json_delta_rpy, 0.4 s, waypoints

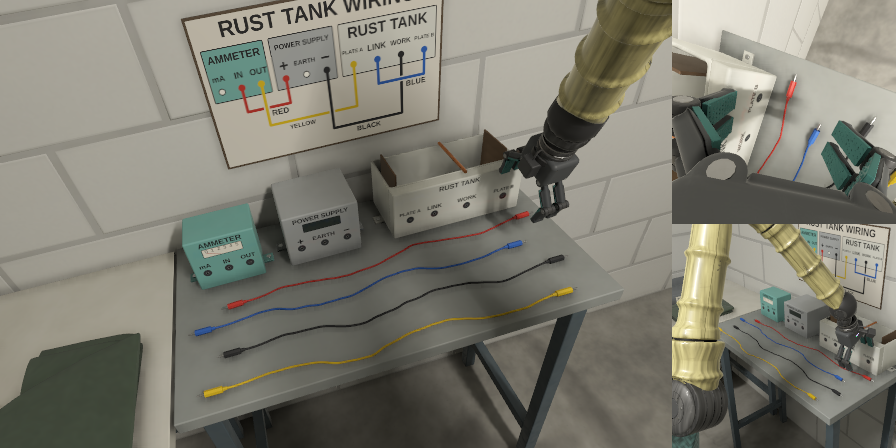R 635 -410 920, 35 -13 -93, -89 25 -38, 112. Camera 202 278 1503, 67 -37 -64, -56 -82 -11

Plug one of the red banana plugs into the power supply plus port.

{"arm": {"position": {"x": 8.5, "y": -10.1, "z": -39.8}, "rotation": {"roll": 0.9, "pitch": 2.6, "yaw": 0.1}, "grip": 0.56}}
